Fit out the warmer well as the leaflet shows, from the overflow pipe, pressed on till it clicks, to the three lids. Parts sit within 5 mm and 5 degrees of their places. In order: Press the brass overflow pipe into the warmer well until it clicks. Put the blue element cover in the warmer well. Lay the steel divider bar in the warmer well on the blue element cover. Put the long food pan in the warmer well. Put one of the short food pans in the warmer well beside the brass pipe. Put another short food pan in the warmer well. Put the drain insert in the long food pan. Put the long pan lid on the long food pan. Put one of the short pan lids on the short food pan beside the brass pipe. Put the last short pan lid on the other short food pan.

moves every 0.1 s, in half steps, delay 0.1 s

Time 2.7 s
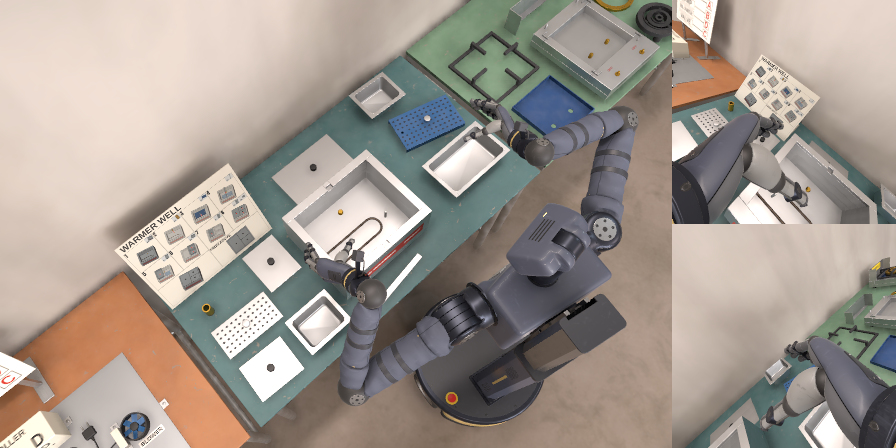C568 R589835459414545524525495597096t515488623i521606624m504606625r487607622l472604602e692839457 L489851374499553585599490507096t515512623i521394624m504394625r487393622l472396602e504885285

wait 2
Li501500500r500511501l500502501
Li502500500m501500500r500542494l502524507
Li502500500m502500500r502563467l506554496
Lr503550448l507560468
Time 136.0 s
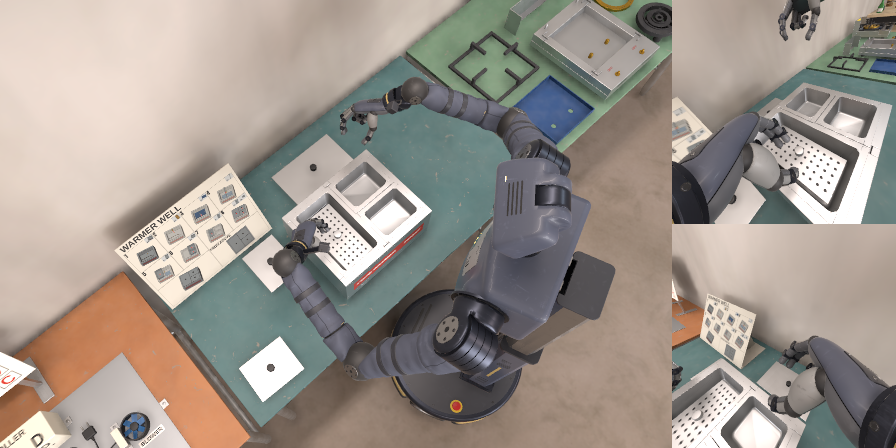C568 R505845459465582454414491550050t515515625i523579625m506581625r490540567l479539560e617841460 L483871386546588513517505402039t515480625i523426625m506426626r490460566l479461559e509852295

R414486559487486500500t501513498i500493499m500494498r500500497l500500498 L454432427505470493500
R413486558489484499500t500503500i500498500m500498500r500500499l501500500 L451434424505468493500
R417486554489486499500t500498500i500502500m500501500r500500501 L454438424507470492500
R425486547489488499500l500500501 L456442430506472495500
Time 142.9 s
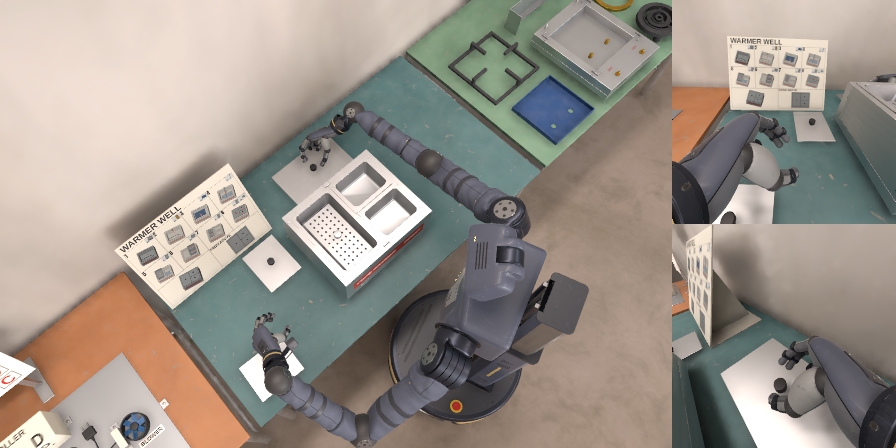C568 R470924479479572434405500531044t515518624i523577625m506577625r490540566l478539560e567895457 L448900332529577558584510446039t515480625i523426625m506426626r490460566l479461559e509915258

R498534494501502502500i500489500m500489500
R500518497t500511500i500489500m500489500
Rt500502500i500497500m500498500
Rt501506498i500497499m500497499r500500499l501500499
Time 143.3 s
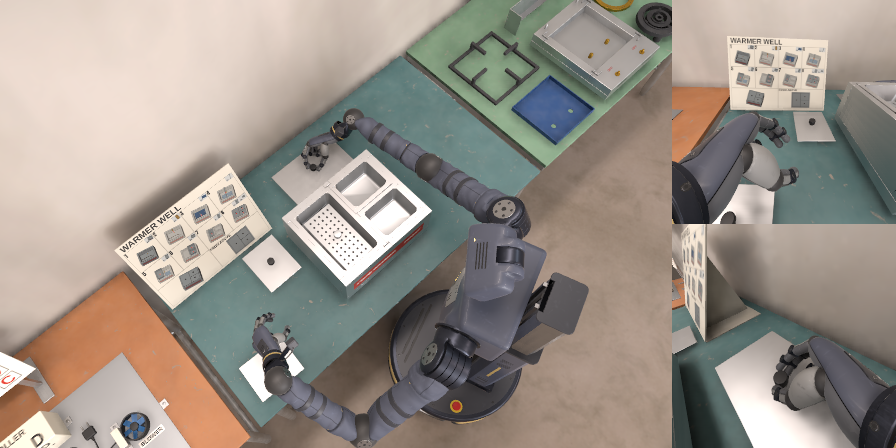C568 R470929478478572434405499532021t515529624i524565625m506566625r490540566l478539560e567897456 L448900332528577558584510446039t515480625i523426625m506426626r490460566l479461559e509915258

Rt501514495i499495498m500494497r500500497l501500497
Rt502518494i499492498m499491497
Rm499492497r500500497l501500497
Ri499492498m499491497r500500497l501501497
Rt502519493i499490497m500490496r500500497
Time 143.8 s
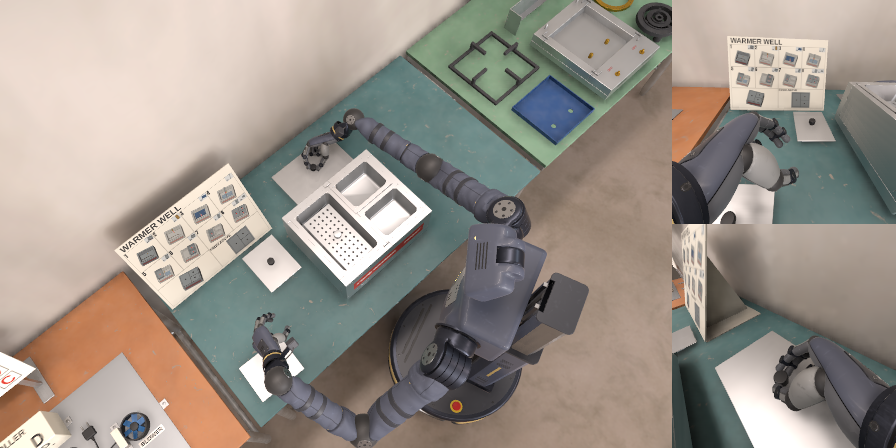C568 R470929478478572434405499532017t515532624i524563625m506564624r490540562l479539556e567897456 L448900332528577558584510446039t515480625i523426625m506426626r490460566l479461559e509915258

Rt502523491i498489496m500488495r500500497l500500498
R500496500t502525490i498488496r500500497l500500498 L501496502
R500488500t501517494i498492497m499491497l500500498e498484501 L501488502e500488500
R500478500t502516495m499492497r500501498l500501498e497472500 L500480500e500478500
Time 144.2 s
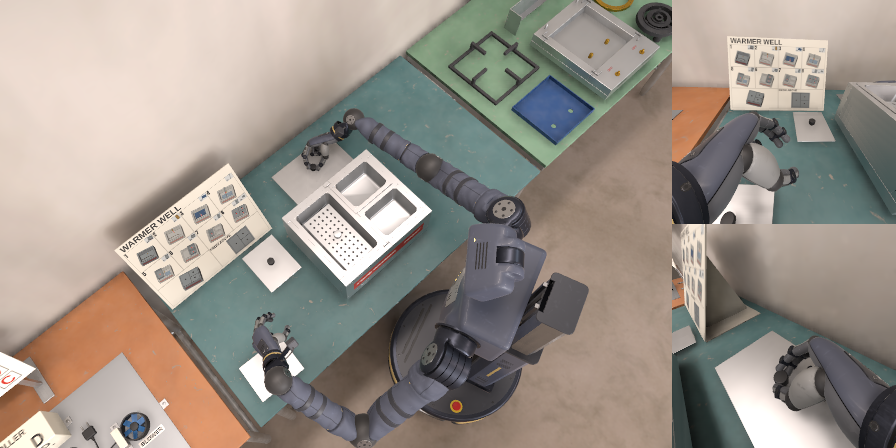C568 R470929478478572434405500532016t515532623i523563625m507564624r490540559l479540553e567897456 L448900332529577558584510446039t515480625i523426625m506426626r490460566l479461559e509915258

R500466500t502519493i499491497m499490496r500501498e497466500 L500472500e502470499
R502460499t503522492i499489497m500489496l500501499e498462501 L502466499e500464500
R500452500t503524491i499488496m500487495r500501499l500501499e498456501 L502456499e500458500
R500446500e500454503 L502450499e497454500
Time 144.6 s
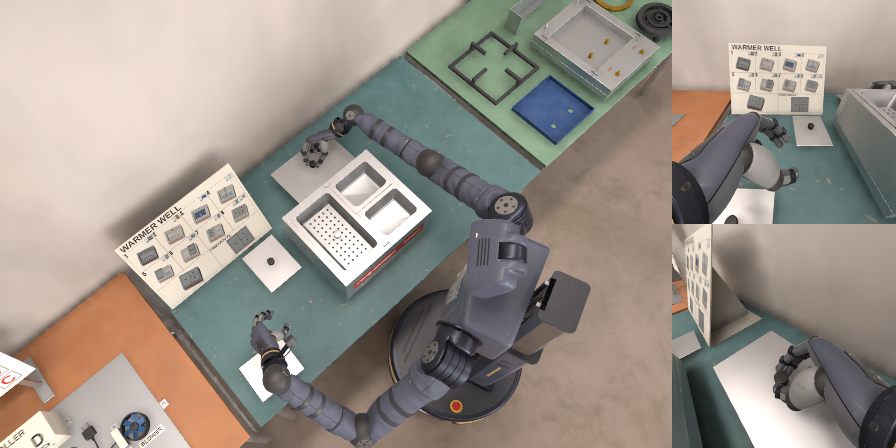C568 R470922478478572434405500532016t515532623i524563625m506564625r490541557l478541552e567891456 L448893332529577558584509446039t515480625i523426625m506426626r490460566l479461559e509908258

R502444499t503525491i498487496m499486495r499501499e501456502 L502446499e496452501
R503448500r499501499e501454502 L502450499e497454500
R502450499e498454501 L500452500e498454501
R500450500e498452501 L500452500e497454500
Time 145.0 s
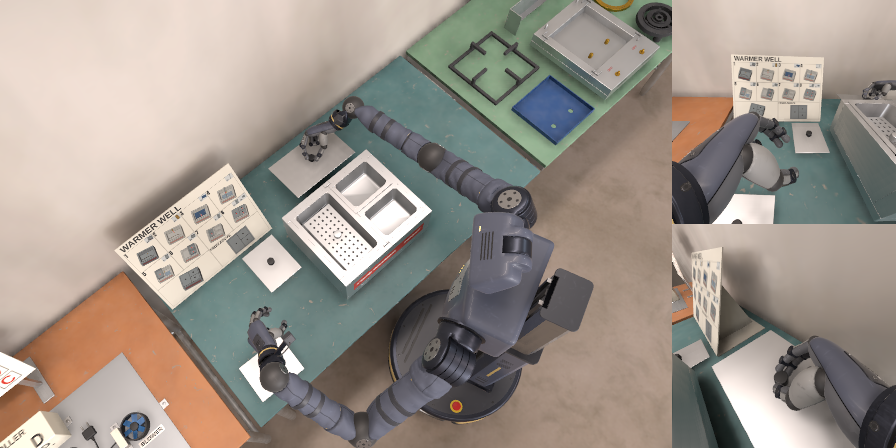C568 R470911478478572434405500532016t514532624i524562625m506564625r490542556l478541551e568881456 L448882332529577557584510446039t515480625i523426625m506426626r490460566l479461559e508898258

R500454500e498454501 L500456500e500456500
R502456499e500456500 L502458499e502458499
R502452499e500454500 L502454499e500456500
R502450499e498452501 L502452499e498454501
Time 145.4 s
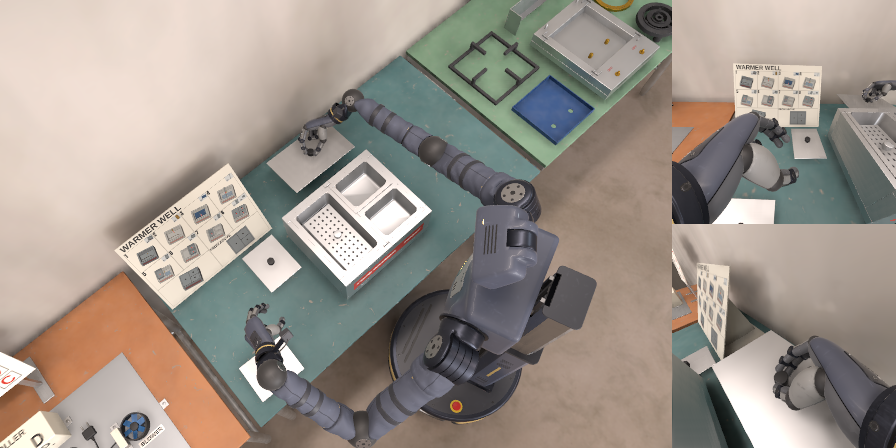C568 R470900478478572434405500532016t514532624i524562625m506564625r490542556l478541551e568869456 L448871332529577557584509446039t515480625i523426625m506426626r490460566l479461559e508886258

R500454500e497452500 L500456500e500456500
R500454500e498454501 L500456500e500456500
R500452500e500456500 L502454499e499456498
R503454500e500456500 L502456499e499456498
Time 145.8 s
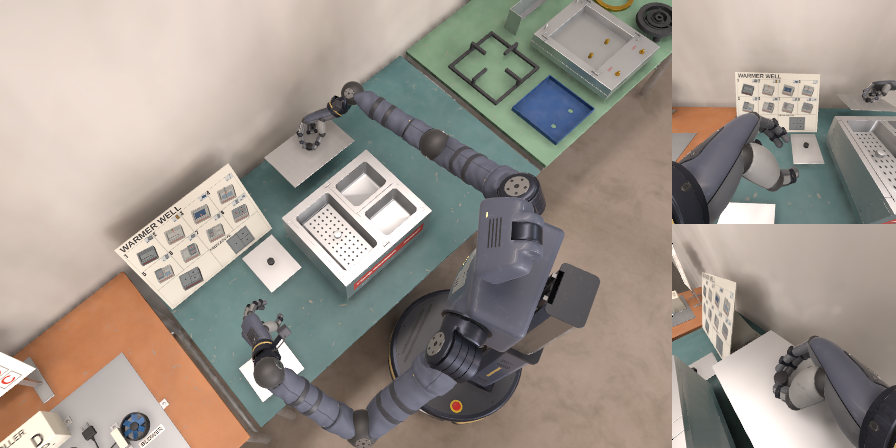C568 R470890478478572434405500532016t514532624i524562625m506564625r490542556l478541551e567859456 L448861332529577557584509446039t515480625i523426625m506426626r490460566l479461559e508877258

R502454499e500456500 L502456499e500456500
R502456499t504525490m500486494r500501500e500454500 L502458499e500458500
R500454500e498454501 L502456499e500458500
R501454502e498456501 L500456500e500456500
